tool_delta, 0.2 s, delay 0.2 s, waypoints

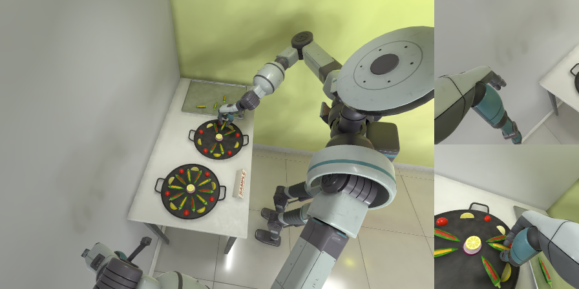R 76 1003 858, -8 99 -9, -86 -2 51, 3, tips 21 40 154, 24 74 155, 9 55 86. L -301 775 70, 0 100 0, 93 0 -37, 119, tips 21 13 152, 30 -130 154, 6 -130 154. Base. Camera 1925, 3 82 57, 100 -3 0

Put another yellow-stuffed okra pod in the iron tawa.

R501498502501500500497t501505498i501495499m500500500 L500499500500500500500 B500500500
